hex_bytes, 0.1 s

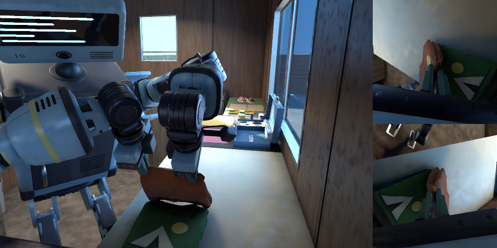R -107 278 598, 11 87 49, 18 -50 85, 7. L 14 284 568, 11 86 49, -19 50 -84, 8. Base. Camera 1256, 0 27 96, 100 1 0

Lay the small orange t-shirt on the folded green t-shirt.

8037957F7800800800EE17FC8697FA800800800F10800800800
